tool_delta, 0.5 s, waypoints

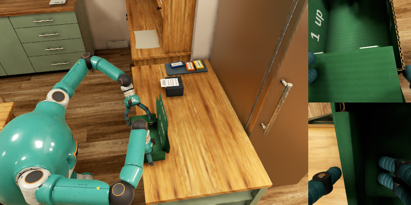R -47 1019 620, 17 98 -8, -17 11 98, 46, tips 0 -32 145, 12 32 146, -12 31 146. L -114 976 836, 29 76 -58, -95 29 -10, 110, tips 0 64 145, 12 -63 147, -12 -63 146. Base. Camera 1898, -2 71 71, 100 3 0

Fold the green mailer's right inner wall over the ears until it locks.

R497481446461514502503t500498501i500501500m500502500 L496505506495500497484i500500500m500515503 B500500500
